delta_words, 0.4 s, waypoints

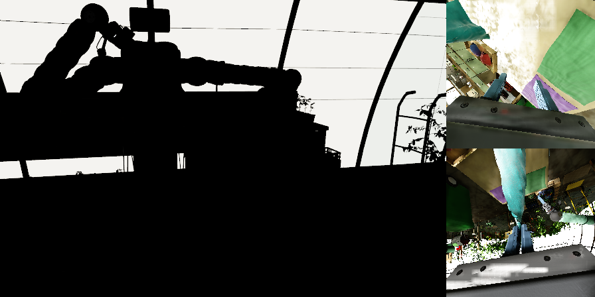R -271 -53 1126, 77 64 3, -3 0 100, 5. L 110 251 1280, -37 77 -52, 80 55 24, 58. Base. Camera 1282, 0 23 97, 100 -1 0

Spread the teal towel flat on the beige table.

R left 1 up 5 near 7 cw 6 open 2 L left 56 down 6 away 9 tipnear 6 cw 1 tipright 9 open 1 B500500499
